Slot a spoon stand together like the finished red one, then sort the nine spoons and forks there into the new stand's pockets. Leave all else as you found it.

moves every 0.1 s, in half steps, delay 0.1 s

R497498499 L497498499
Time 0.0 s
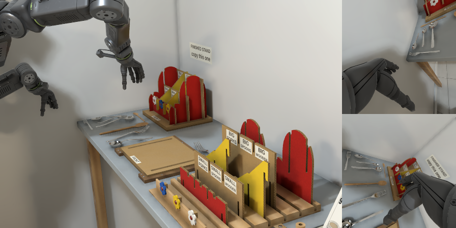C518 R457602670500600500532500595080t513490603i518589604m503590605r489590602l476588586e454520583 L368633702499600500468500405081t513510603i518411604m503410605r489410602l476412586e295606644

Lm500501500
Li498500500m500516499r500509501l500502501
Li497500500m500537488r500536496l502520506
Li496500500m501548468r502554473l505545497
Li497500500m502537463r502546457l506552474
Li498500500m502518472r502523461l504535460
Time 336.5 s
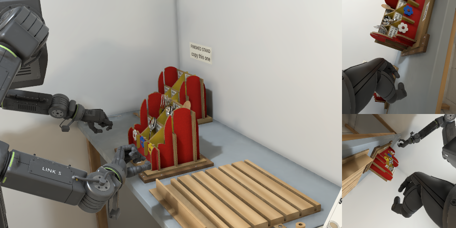C518 R480615519588501547453488588006t514526590i515553592m505536562r491534555l482533550e392575464 L430645665530585544405530507006t514474591i515447592m505464562r492466555l482467550e326589638

L498490606480458490500
L492488596483456493500
L487486587484456495500
L485486581484456497500
L484484577484456497500
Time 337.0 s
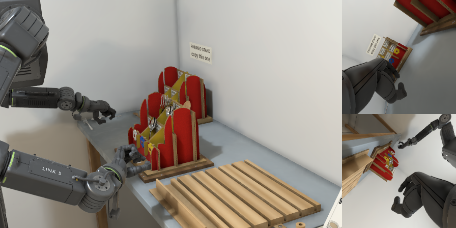C518 R480615519588501547453488588006t514526590i515553592m505536562r491534555l482533550e392575464 L429643688524589539411536473006t514474591i515447592m505464562r492466555l482467550e331592641

L484484577486456496500
L483484575486456496500
L484486573486454496500
L485488568486454496500e546524497
L486490564486454496500e549526496
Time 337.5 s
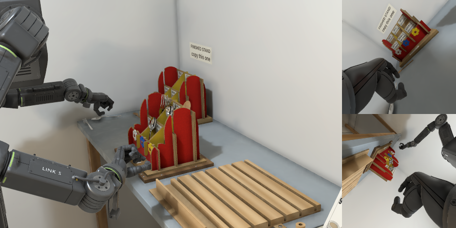C518 R480615519588501547453488588006t514526590i515553592m505536562r491534555l482533550e392575464 L425640705514593534427533441006t514474591i515447592m505464562r492466555l482467550e338597640

L487492557486456496500
L489492550489454497500
L489494544491454497500
L492498539492454496500
L492500532492454496500e559518495
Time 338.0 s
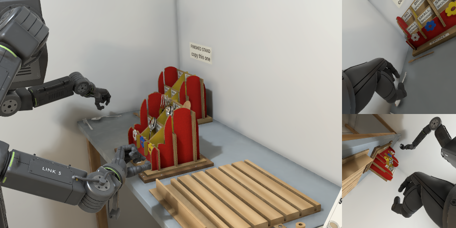C518 R480615519588501547453488588006t514526590i515553592m505536562r491534555l482533550e392575464 L422638718507596528453528416006t514474591i515447592m505464562r492466555l482467550e350603639

L492502528493454498500e551512506
L494502525493454498500e550508511
L494502525493454498500e544504519
L494502525492454496500e547502520
L492500526492454496500e553502518
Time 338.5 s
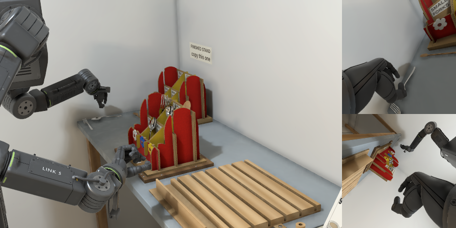C518 R480615519588501547453488588006t514526590i515553592m505536562r491534555l482533550e392575464 L421638724501597523486523404006t514474591i515447592m505464562r492466555l482467550e362606640

L492502526492454496500e559502514
L492502526493454498500
L492504526493454498500
L488510534493456498500e571494516
L486522539492458496500
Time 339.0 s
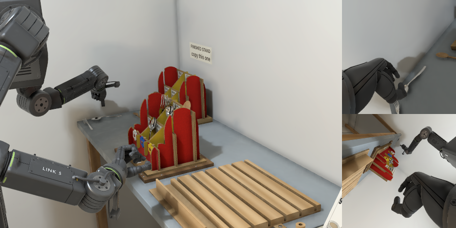C518 R480615519588501547453488588006t514526590i515553592m505536562r491534555l482533550e392575464 L419639730496598517522518404006t514474591i515447592m505464562r492466555l482467550e374606643

L484536541495472497500
L484544539497484499500
L486532528
L492516513
hold
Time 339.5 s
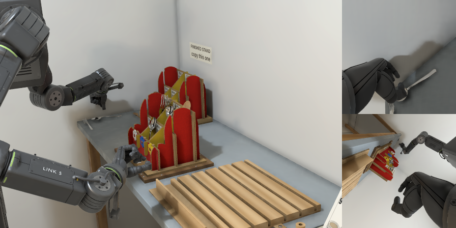C518 R480615519588501547453488588006t514526590i515553592m505536562r491534555l482533550e392575464 L416646738494599512541514410006t514474591i515447592m505464562r492466555l482467550e383604649

hold
hold
hold
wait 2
L499512496
L498526494500498500500
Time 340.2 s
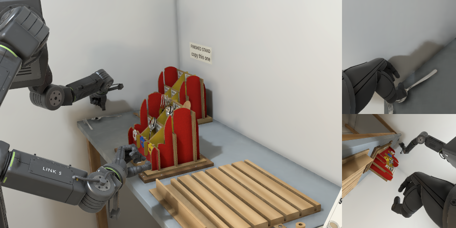C518 R480615519588501547453488588006t514526590i515553592m505536562r491534555l482533550e392575464 L416646738494599513541514410006t514474591i515447592m505464562r492466555l482467550e383604649

L497536492
L499538496500498500500
L499536496
L499532498
L497520499
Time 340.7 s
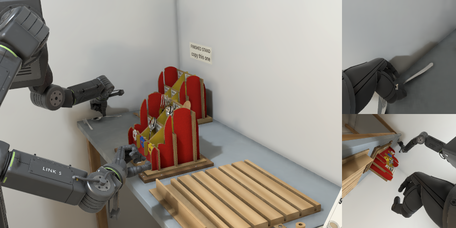C518 R480615519588501547453488588006t514526590i515553592m505536562r491534555l482533550e392575464 L416653737494599512542514410006t514474591i515447592m505464562r492466555l482467550e384604649

hold
hold
Lt500498500i500503500
Lt500496500i501505500
L500500500i501505500
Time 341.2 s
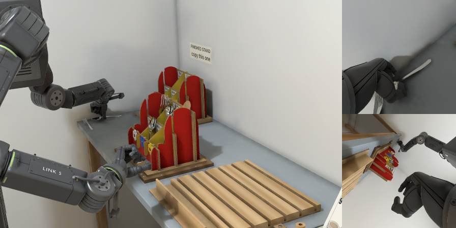C518 R480615519588501547453488588006t514526590i515553592m505536562r491534555l482533550e392575464 L416656737494599512542514410005t514474591i515448592m505464562r492466555l482467550e384604649

Lt500497500i501505500
Lt500497500i500505500
Li500505500
Lt500497500i500504499
Lt500500499i500502499
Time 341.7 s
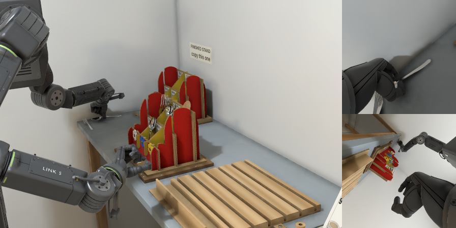C518 R480615519588501547453488588006t514526590i515553592m505536562r491534555l482533550e392575464 L416656737494599512542514410000t514469591i516455593m505464562r492466555l482467550e385603649

Lt501497497i501504497m500500499r500500498l500500498
Lm500500497
Lt501495498i501505498r500500497l501500498
Lt500496499m500500497l501500498
Lm500500497r500500498
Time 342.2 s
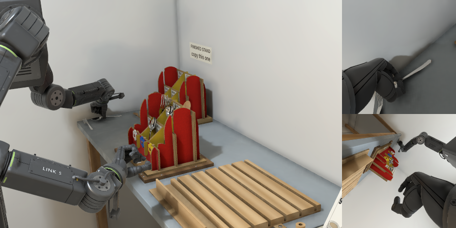C518 R480615519588501547453488588006t514526590i515553592m505536562r491534555l482533550e392575464 L416656737494599513542514410000t515469589i516456591m505464559r492466553l482467548e385603649

Lr500500498l500500498
Lm500500497r500500498l500500498
hold
L498498501m500499498r500499498l500499498
L498486501
L498470501
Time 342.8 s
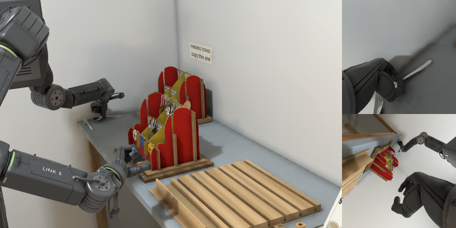C518 R480615519588501547453488588006t514526590i515553592m505536562r491534555l482533550e392575464 L416656737494599513542514410000t515469590i516457592m505463555r492466550l482467545e385603649

L498460501
L498460501
L500474500
Lr499499499
L500496500
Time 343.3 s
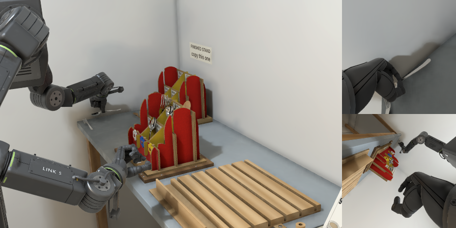C518 R480615519588501547453488588006t514526590i515553592m505536562r491534555l482533550e392575464 L416649737494599512542514410000t514469590i516457592m505463554r492465549l482466544e384604648

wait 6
L498500501
hold
hold
L503494495501508504500
L508490487501518510500
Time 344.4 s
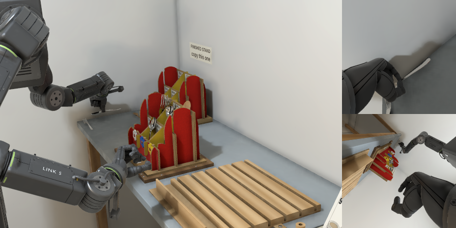C518 R480615519588501547453488588006t514526590i515553592m505536562r491534555l482533550e392575464 L416649737494599512542514410000t514469590i516457592m505463554r491464548l482466544e384604648

L513484477501530516500
L516482471501536521500
L516482471501540523500
L518482471501540523500
L518480471501540521500
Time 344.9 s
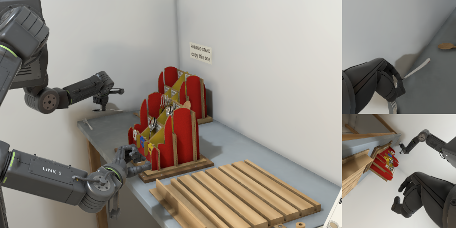C518 R480615519588501547453488588006t514526590i515553592m505536562r491534555l482533550e392575464 L419645732484597516516519403000t514469590i516457592m505463554r491464548l482466544e380605645

L517480469501540521500
L517480469501540521500
L518482471501540523500e463498504
L518482471501540523500
L516482471501540523500
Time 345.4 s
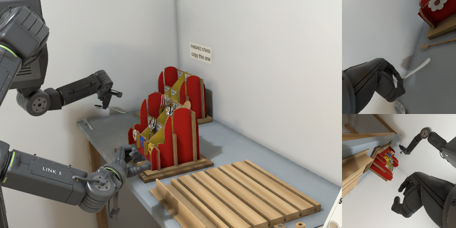C518 R480615519588501547453488588006t514526590i515553592m505536562r491534555l482533550e392575464 L423641726473593524483520403000t514469590i516457592m505463554r491464548l482466544e372606644

L517482469501540521500
L515482470501538521500
L517480469501540521500
L517482469501540521500
L515480470503540520500
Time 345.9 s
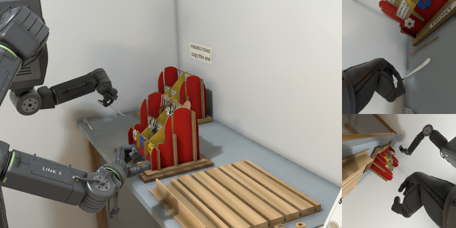C518 R480615519588501547453488588006t514526590i515553592m505536562r491534555l482533550e392575464 L426636719467588534451515414000t514469590i516457592m505463554r491464548l482466544e365605646

L514480468503540520500
L514480466506540519500
L513478462510540516500
L512476460515540512500
L511476456516540509500
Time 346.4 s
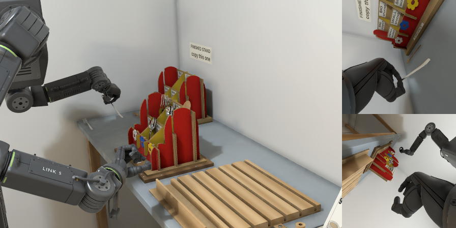C518 R480615519588501547453488588006t514526590i515553592m505536562r491534555l482533550e392575464 L429632713466582547428509431000t514469590i516457592m505463554r491464548l482466544e358602648

L511476456518540509500e449480513
L511476456519542506500
L511476456519542506500
L509476457519540506500
L509476457519540506500
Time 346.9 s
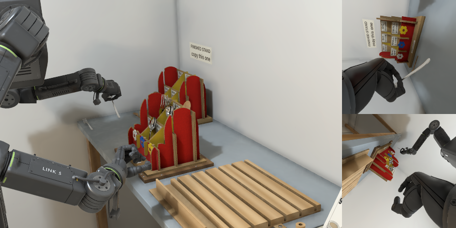C518 R480615519588501547453488588006t514526590i515553592m505536562r491534555l482533550e392575464 L433626704479572567409512459000t514469590i516457592m505463554r491464548l482466544e347598651

L509476457519540506500t502497499l500499500
L509476457519540506500
L507476458519540506500
L507476458519542506500
L507476460519542506500
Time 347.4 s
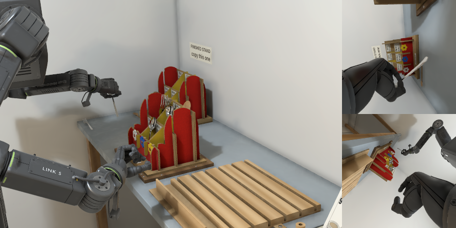C518 R480615519588501547453488588006t514526590i515553592m505536562r491534555l482533550e392575464 L436620694501559581401510494000t515469590i516457592m505463554r491464548l482465544e338592654

L509476459519542506500
L509476459518540504500
L507476460518540504500
L509476459518540504500
L512476454518542504500
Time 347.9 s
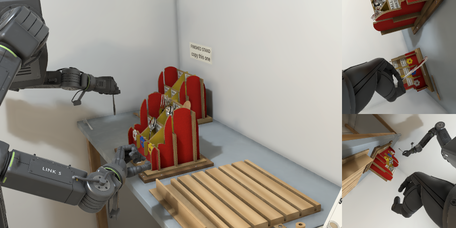C518 R480615519588501547453488588006t514526590i515553592m505536562r491534555l482533550e392575464 L438614686523548585403505523000t515469590i516457592m505463554r491464548l482465544e332584661

L516478448518542502500e496464537
L519482439516542499500e499474528
L524484433515542495500e504486520
L528486427514542491500e508496512
L531486424513544489500
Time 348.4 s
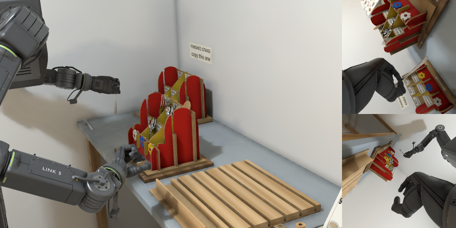C518 R480615519588501547453488588006t514526590i515553592m505536562r491534555l482533550e392575464 L443609673549537579415498553000t515469590i516457592m505463554r491464548l482465544e331577668

L531486422513544489500
L531486422513544489500
L533486423513544489500
L535488423511542490500
L543488414512538492500
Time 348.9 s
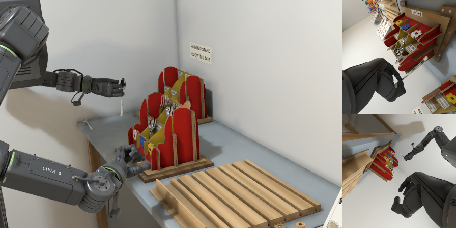C518 R480615519588501547453488588006t514526590i515553592m505536562r491534555l482533550e392575464 L452606653577523560439497579000t515469590i516457592m505463554r491464548l482465544e335578670

L552488404510534492500
L564490396
L572490394501512497500
L576492392
L572492395500504500500
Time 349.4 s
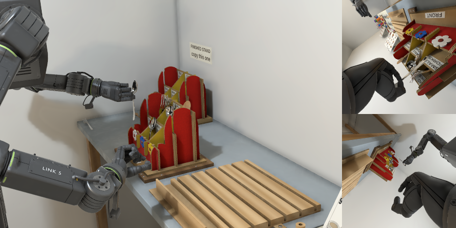C518 R480615519588501547453488588006t514526590i515553592m505536562r491534555l482533550e392575464 L464604634587517547454494588000t515469590i516457592m505463554r491464548l482465544e352587672

L560494410
L547494432
L526496459
hold
hold
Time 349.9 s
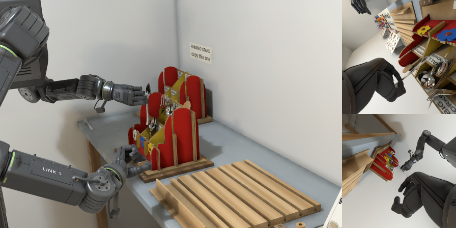C518 R480615519588501547453488588006t514526590i515553592m505536562r491534555l482533550e392575464 L477602615588516545455494589000t515469590i516457592m505463554r491464548l482465544e369598662

hold
hold
hold
hold
L508506504506506504500t500497498i501504497
L513516506511510509500
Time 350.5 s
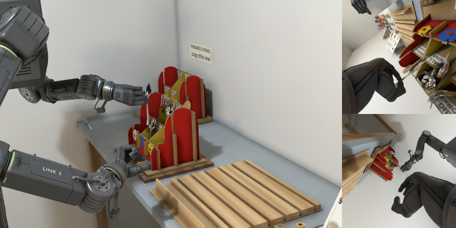C518 R480615519588501547453488588006t514526590i515553592m505536562r491534555l482533550e392575464 L477602615588517545456494589000t515469590i516457592m505463554r491464548l482465544e370598662

L511540507511510509500
L502564506508506506500
L491584505506504504500
L482590504
L480586504
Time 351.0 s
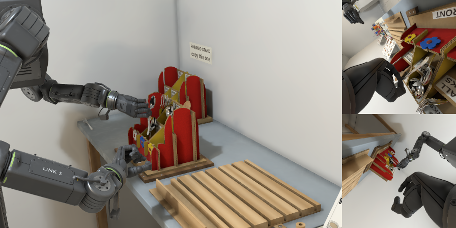C518 R480615519588501547453488588006t514526590i515553592m505536562r491534555l482533550e392575464 L478615616589518541461485591000t515469590i517457592m505463554r491464548l482465544e371597663

L482580504
L486566503
L490550501t500498499i500503498
L494530500t500499500i500501500
Lt500501500i500499500
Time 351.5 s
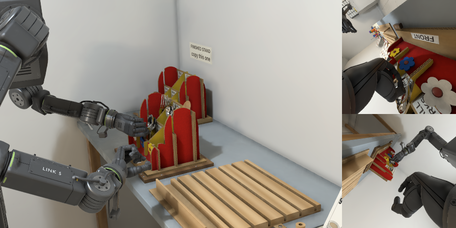C518 R480615519588501547453488588006t514526590i515553592m505536562r491534555l482533550e392575464 L475630617589518541461485591000t515469590i516457592m505463554r491464548l482465544e364601654

Lt500502500
Lt500503500i500497500
Lt500503500i500497500
Lt500506500i500492500m500500501r500500501l500500501
Lt500504500i499492500m500501504r500501504l500502502
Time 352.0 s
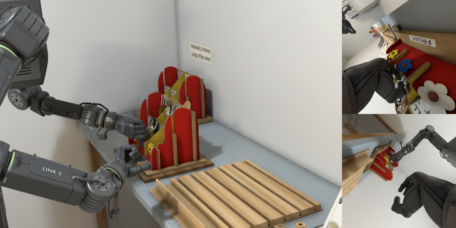C518 R480615519588501547453488588006t514526590i515553592m505536562r491534555l482533550e392575464 L475631617589518541461485591001t515472590i516454592m505463554r491464548l482465544e363602653

Lt499501500m500500505r500500503l500501502
Lm500500505r500500503l501502503
Li499500500m500500504r500501504
Lm500500503l501501503
hold
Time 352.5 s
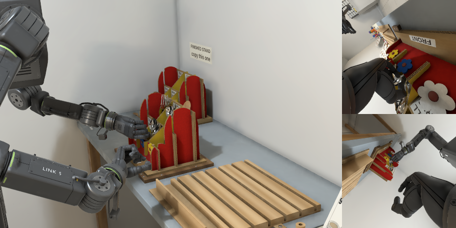C518 R480615519588501547453488588006t514526590i515553592m505536562r491534555l482533550e392575464 L475631617589518541461485591006t515474590i515447592m505463561r491465553l482467548e363602653

hold
L475488489r500500501l500500501
L449476479
L425450472499498498500
L419432479497494499500
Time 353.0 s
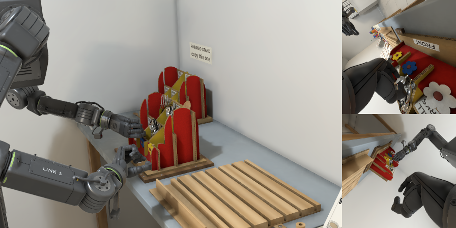C518 R480615519588501547453488588006t514526590i515553592m505536562r491534555l482533550e392575464 L470628614589519541461485591006t515474590i515447592m505463562r491466555l482468550e360601653

L429434520492484501500e436474517
L448450564486472503500e438470517
L466468600482462504500
L476480616480458504500
L479490621480458504500
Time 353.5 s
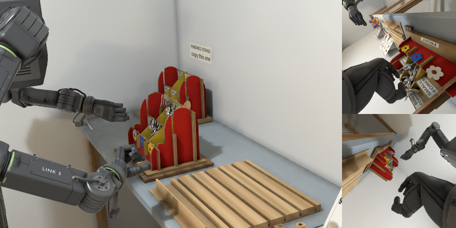C518 R480615519588501547453488588006t514526590i515553592m505536562r491534555l482533550e392575464 L457617624581524554446491584006t515474590i515447592m505463562r491466556l482468550e346595656

L481494618480458504500
L479496615479458505500
L478498609476458504500
L476500605474460504500
L475502601473460503500
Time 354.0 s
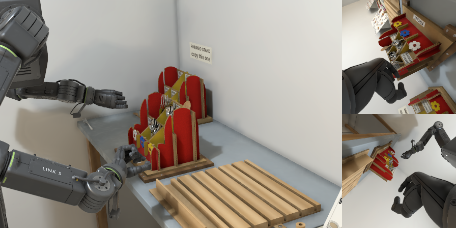C518 R480615519588501547453488588006t514526590i515553592m505536562r491534555l482533550e392575464 L451616650560538570424502564006t515474590i515447592m505463562r491466556l482468550e338590658

L473506596472462503500
L472510592471462501500
L471510590471464501500
L471512588469464502500
L468512587469464502500
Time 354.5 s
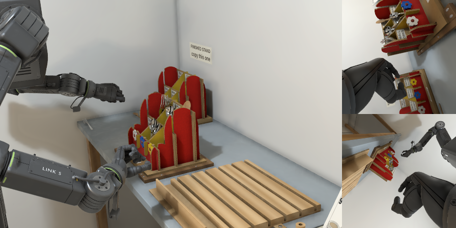C518 R480615519588501547453488588006t514526590i515553592m505536562r491534555l482533550e392575464 L445618668541553574410511542006t515474590i515447592m505463562r491466556l482468550e334586659

L465514585469464502500e489480518
L462516582469466502500
L459518579467466503500
L455520579467468503500
L450524576465468503500
